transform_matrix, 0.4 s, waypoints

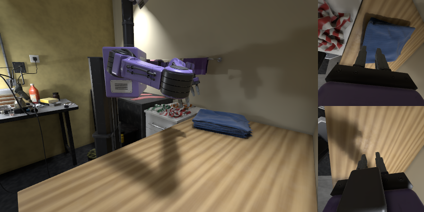R 382 -113 1031, 25 -5 -97, 93 -27 26, 28. L 513 234 1032, 31 -13 -94, 87 -37 33, 28. Base. Camera 274 -888 1230, -4 96 -26, 100 5 1
right matrix: 0.275 0.928 0.253 0.382 0.961 -0.272 -0.048 -0.113 0.024 0.256 -0.966 1.031; gripper: 0.028
left matrix: 0.388 0.869 0.308 0.513 0.922 -0.366 -0.130 0.234 0.000 0.334 -0.943 1.032; gripper: 0.028
base: 0.000 0.000 0.000

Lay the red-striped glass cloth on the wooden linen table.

right matrix: 0.275 0.928 0.253 0.382 0.961 -0.271 -0.050 -0.111 0.022 0.257 -0.966 1.032
left matrix: 0.388 0.869 0.308 0.512 0.922 -0.364 -0.132 0.238 -0.002 0.335 -0.942 1.031
base: 0.000 0.000 0.144
